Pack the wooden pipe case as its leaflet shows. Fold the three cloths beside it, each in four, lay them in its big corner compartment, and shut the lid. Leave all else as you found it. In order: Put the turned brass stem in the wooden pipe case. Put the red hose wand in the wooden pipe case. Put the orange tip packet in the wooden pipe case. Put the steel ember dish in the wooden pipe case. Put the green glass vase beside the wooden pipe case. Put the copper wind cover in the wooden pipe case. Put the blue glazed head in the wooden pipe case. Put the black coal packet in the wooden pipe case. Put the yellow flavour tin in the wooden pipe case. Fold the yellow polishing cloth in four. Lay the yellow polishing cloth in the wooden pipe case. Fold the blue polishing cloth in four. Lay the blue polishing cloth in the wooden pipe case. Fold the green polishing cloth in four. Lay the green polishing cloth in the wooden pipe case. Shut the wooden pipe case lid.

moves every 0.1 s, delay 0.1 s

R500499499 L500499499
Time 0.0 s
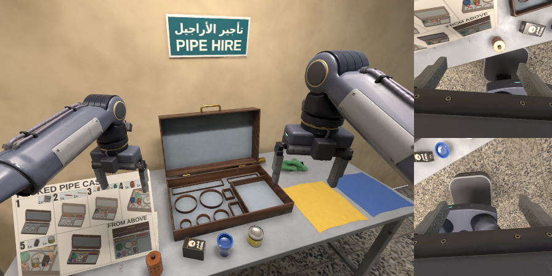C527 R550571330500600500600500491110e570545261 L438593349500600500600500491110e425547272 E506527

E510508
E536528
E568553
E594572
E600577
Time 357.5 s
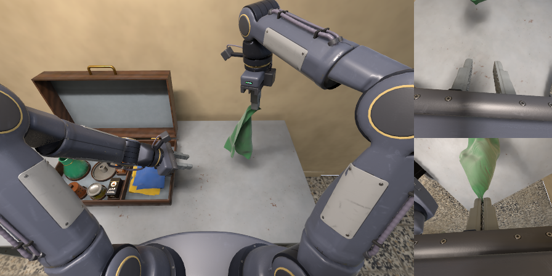C552 R533598354515598491548500588002e560540289 L480650336570567527536500407032e422542286 E500552

hold
hold
hold
hold
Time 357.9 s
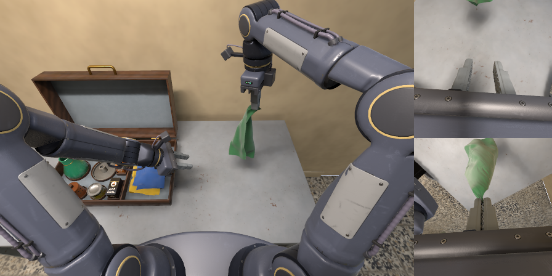C552 R533598354515598491548500588002e560540289 L480650336570567527536500407032e422542286 E500552

hold
hold
hold
hold
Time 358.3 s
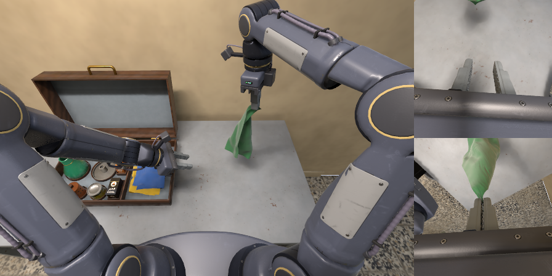C552 R533598354515598491548500588002e560540289 L480650336570567527536500407032e422542286 E500552

hold
hold
hold
hold
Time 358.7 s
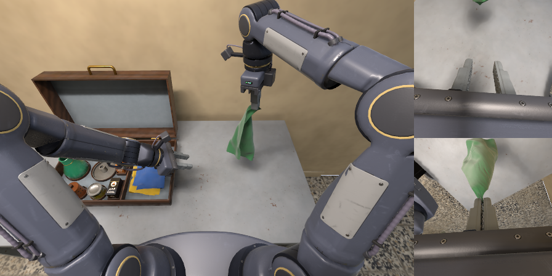C552 R533598354515598491548500588002e560540289 L480650336570567527536500407032e422542286 E500552

hold
hold
hold
hold
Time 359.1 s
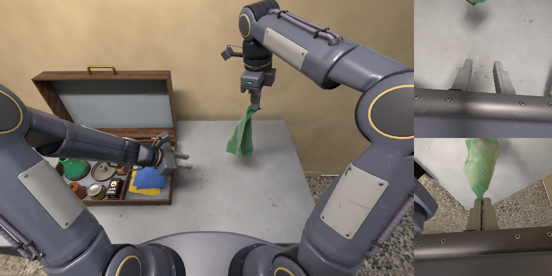C552 R533598354515598491548500588002e560540289 L480650336570567527536500407032e422542286 E500552

hold
hold
hold
hold
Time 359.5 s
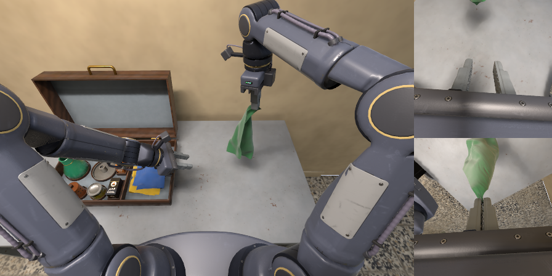C552 R533598354515598491548500588002e560540289 L480650336570567527536500407032e422542286 E500552

hold
hold
hold
hold
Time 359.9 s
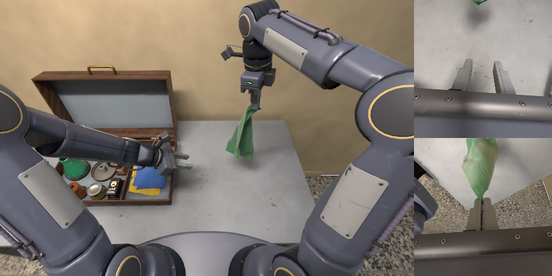C552 R533598354515598491548500588002e560540289 L480650336570567527536500407032e422542286 E500552

hold
hold
hold
hold
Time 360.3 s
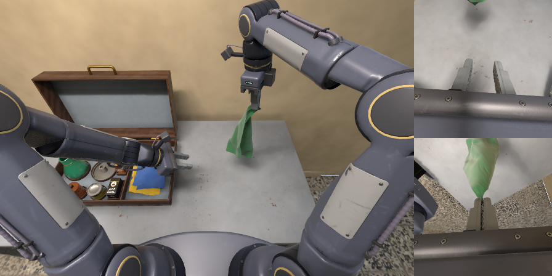C552 R533598354515598491548500588002e560540289 L480650336570567527536500407032e422542286 E500552

hold
hold
hold
hold
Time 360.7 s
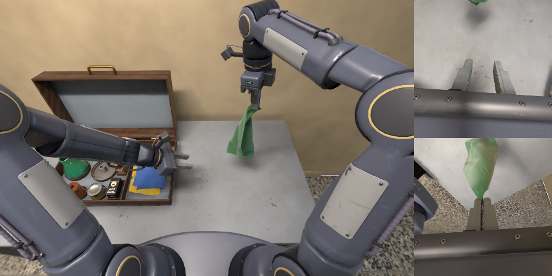C552 R533598354515598491548500588002e560540289 L480650336570567527536500407032e422542286 E500552

hold
hold
hold
hold
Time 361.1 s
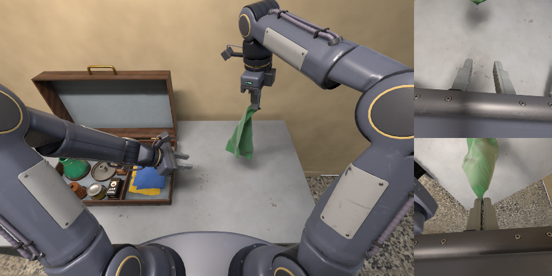C552 R533598354515598491548500588002e560540289 L480650336570567527536500407032e422542286 E500552

hold
hold
hold
hold
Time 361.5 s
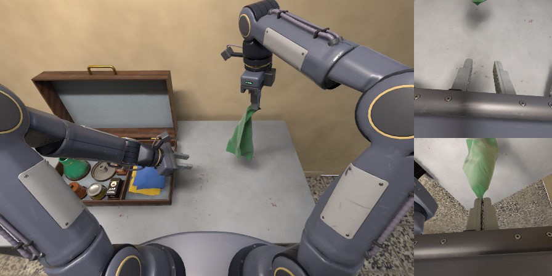C552 R533598354515598491548500588002e560540289 L480650336570567527536500407032e422542286 E500552

hold
hold
hold
hold
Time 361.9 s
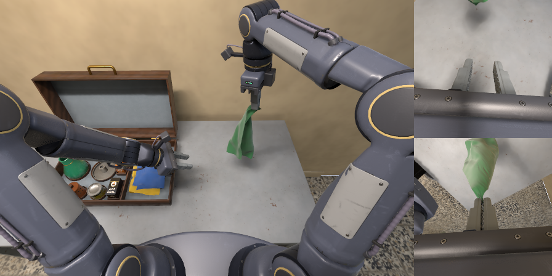C552 R533598354515598491548500588002e560540289 L480650336570567527536500407032e422542286 E500552

hold
hold
hold
R501500498500503500500 L501500499
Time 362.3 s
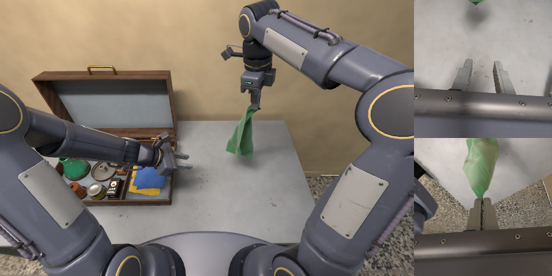C552 R533598354515598491548500588002e560540289 L480650336570567527536500407032e422542286 E500552

R501500498500506500500 L502500500
R501499497500509500500 L504499500
R501499497500511500500 L505499501
R502499496500513500500 L506499501500501500500
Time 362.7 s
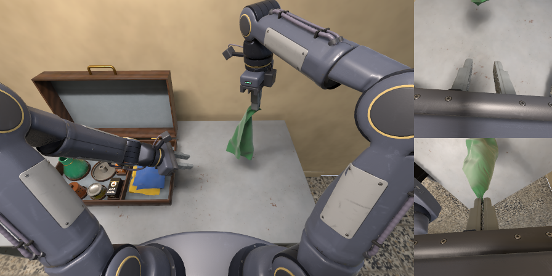C552 R533598353515598490554501584002e560540289 L481650336570567527536500407032e422542286 E500552

R502499496500515500500 L506499502
R502499496500515500500 L506499502
R502499496500515500500 L506499501
R502500496500515500500 L506499501501501500500
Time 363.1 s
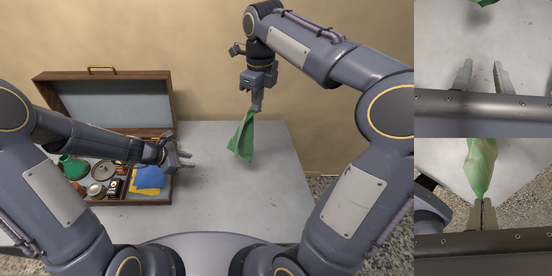C552 R534598352512598487572501570002e560539288 L484650338570567526535500406032e423543288 E500552

R502500496500515500500 L506499501
R502500496500515500500 L507500502500501499500e506501505
R502499496500515500500 L507500502e506501505
R502499496500515499500 L506499502e504501505
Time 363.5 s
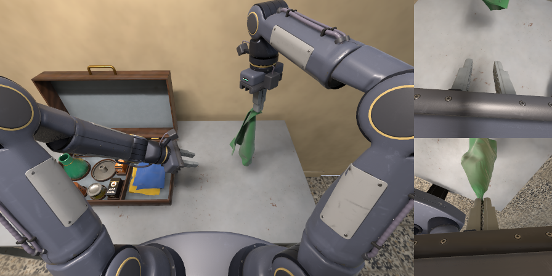C552 R535598351509598484585501553002e561539287 L487650339571566525534500406032e425543290 E500552

R502499496500515499500 L506498501501501500503
R501500496501515500500 L506499501
R502500496501515500500 L506500501
R502499496500515500500 L507499501
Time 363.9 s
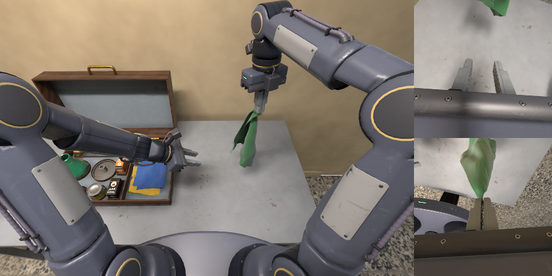C552 R536598350507598483593500536002e561539287 L489650340571566525533501406035e426544291 E500552

R502499496500515500500 L507499501500501500500
R502499496500515500500 L506499502
R502499496500515500500 L506499502500501499500
R502499496500515500500 L506499502
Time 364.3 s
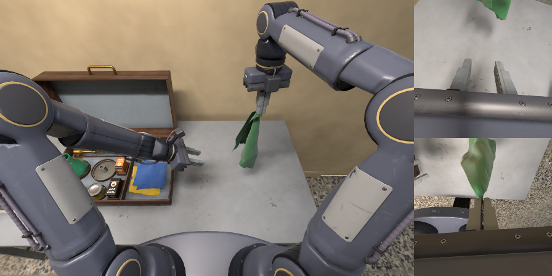C552 R536598349503598482599500515002e561538285 L491650341571566524532500405035e427544292 E500552

R502500496500516500500 L506500501
R502500496500516500500 L506500501500501500500
R502499496500515500500 L507499501
R502499497501515500500 L507499502
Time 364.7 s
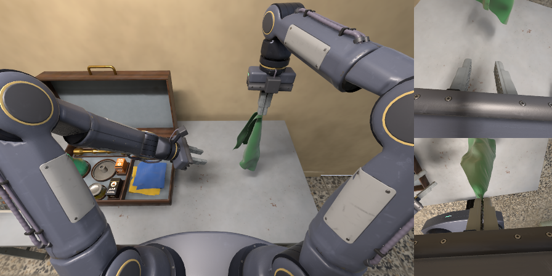C552 R537598348499598482600500492002e562538283 L494650342572565524531500405035e428545294 E500552

R501499496501515500500 L506499502
R501499496500515500500 L506499501501501500500
R502499496500515500500 L506499501
R502500496500515500500 L506499501
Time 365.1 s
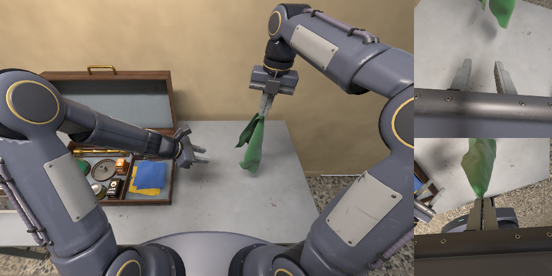C552 R538598346495598483595499469002e563537281 L497649343572565523530501405035e429545295 E500552

R502500496500515500500 L506499501500501499500
R502499496500515500500 L506499501
R502499496500515500500 L506500502
R502499496500515500500 L506499502
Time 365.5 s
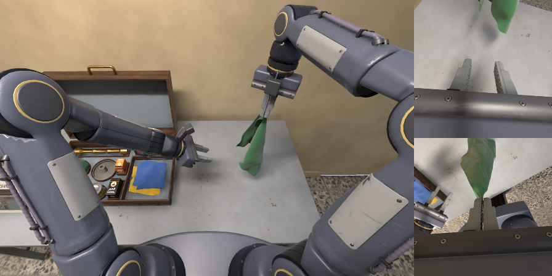C552 R539598345492598484587499451002e564536279 L499649344573565522529500404035e430546296 E500552

R502499496500515500500 L506499501
R501499497501514500500 L505499501500501500500
R501499497501512500500 L505500501
R501499497500510500500 L504500501
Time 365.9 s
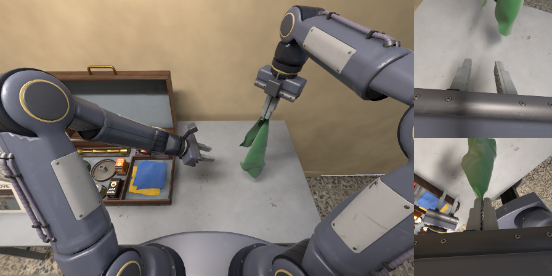C552 R539598344489598487575500434002e565535276 L501649345573565522529500404035e431546297 E500552

R501500497500508500500 L503499500
R501500498500506500500 L502499500
R501499498500504500500 L502499500
R500499499500502500500
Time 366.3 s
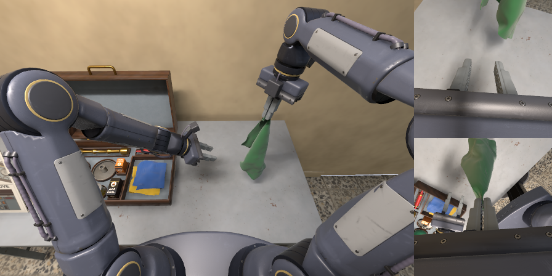C552 R540598344487598488567500426002e566535274 L503649345573565522528500404035e432547298 E500552

hold
hold
hold
R500499498
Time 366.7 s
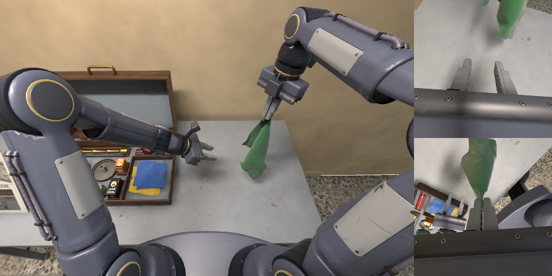C552 R540598344487598488565500424002e566535274 L503649346573565522528500404035e432547298 E500552

hold
hold
hold
hold
hold
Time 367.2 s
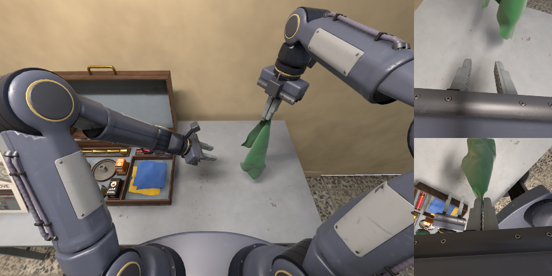C552 R540598344487598488566500424002e566535274 L503649346573565522528500404035e432547298 E500552

hold
hold
hold
hold
hold
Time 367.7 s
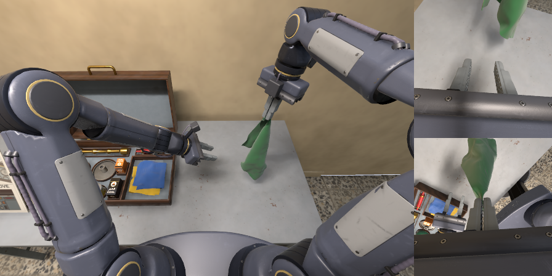C552 R540598344487598488566500424002e566535274 L503649346573565522528500404035e432547298 E500552

hold
hold
hold
hold
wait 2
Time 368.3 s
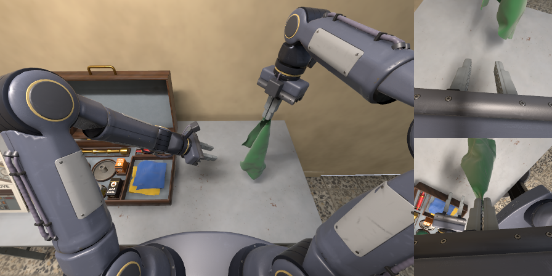C552 R540598344487598488566500424002e566535274 L503649346573565522528500404035e432547298 E500552

hold
hold
hold
hold
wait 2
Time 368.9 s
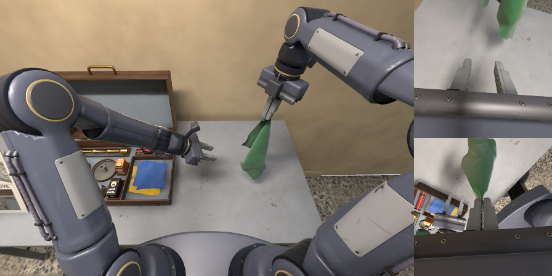C552 R540598344487598488566500424002e566535274 L503649346573565522528500404035e432547298 E500552

hold
hold
L504499501500502499500
L510500503500503498500
L516500506501504497500
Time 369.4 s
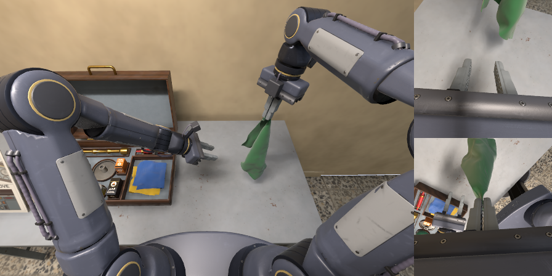C552 R540598344487598488566500424002e566535274 L505649346574564520526500403035e433548300 E500552

L521500508501505497497
L525500510501506496500
L527500511501506496500e518512516
L529500511501506496500e519513516
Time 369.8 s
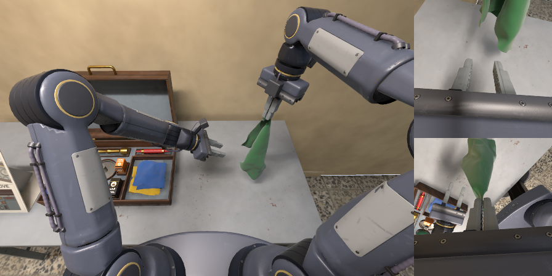C552 R540598344487598488566500424002e566535274 L513650350578560515519500402032e436551304 E500552

L529500510501506496500
L530501508501505497500
L529501507500504498500
L527501505500502499497
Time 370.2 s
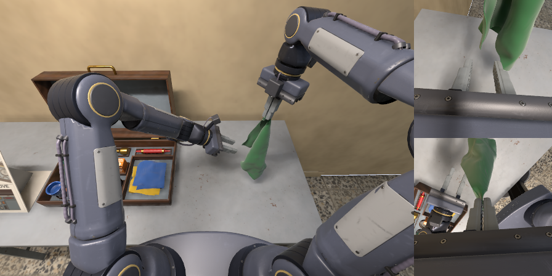C552 R540598344487598488566500424002e566535274 L525650354582557509511500401032e443556310 E500552

L524501502
L519501501
L516501500
L511501500
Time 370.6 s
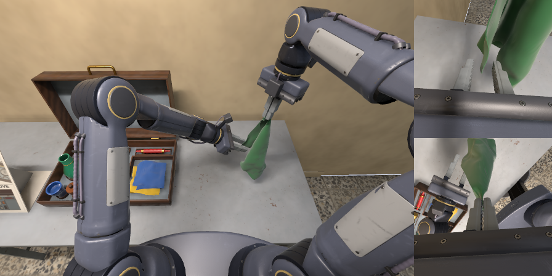C552 R540598344487598488566500424002e566535274 L535651356582556508510500401029e449559313 E500552

L508500500
R499499499 L504499500
hold
hold
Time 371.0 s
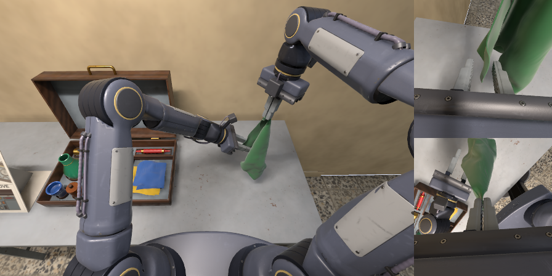C552 R540598344487598488566500424002e566535274 L538651356582556508510500401029e452560314 E500552

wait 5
L499500499500500499471
hold
hold
hold
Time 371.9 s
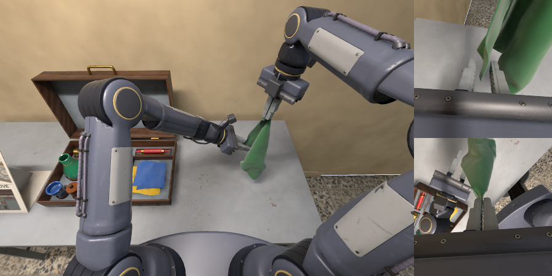C552 R540598344487598488566500424002e566535274 L538652356583555508510500401014e451561315 E500552

hold
hold
hold
hold
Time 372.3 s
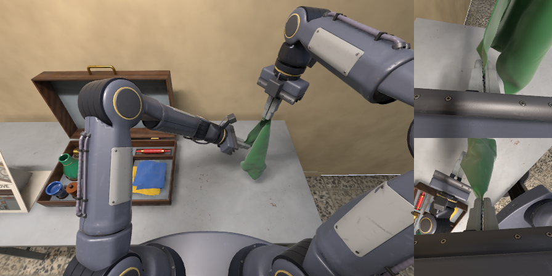C552 R540598344487598488566500424002e566535274 L538651356583555508510500401002e451561315 E500552

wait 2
R500500498500498500500 L497498498500500502500
R500501497501495499500 L493498496500500503500
R500502496501491499500 L489497494500501504500
R499502496501489499500 L486497494500501505500
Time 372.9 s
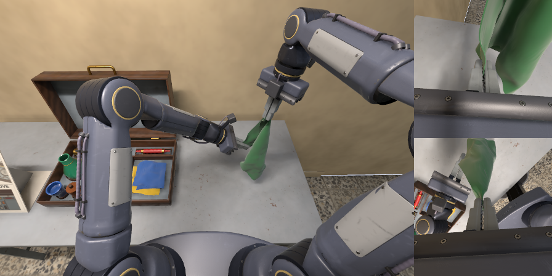C552 R540598343488599488569500428002e566535274 L536651355581558508510500401002e451559313 E500552

R500503495501486499500 L484496493500501506500
R500503494501485499500 L483496491500500507500e505485485
R500503494501484499500 L482495491500501507500
R500504495501484499500 L481496491499501507500
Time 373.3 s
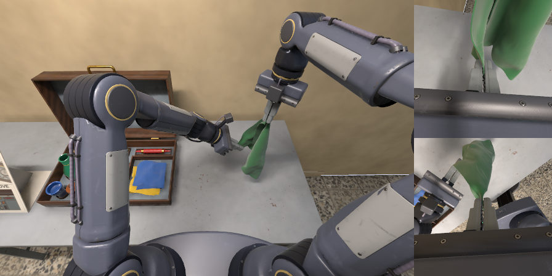C552 R540600342492599487582500443002e566535273 L530650353576565507509500400002e452554308 E500552

R500505495502484500500 L481496492499501507500
R500505495502484500500 L482496491500500508500
R500504494501484499500 L483495491500500508500
R500505494501484499500 L481495491499501508500
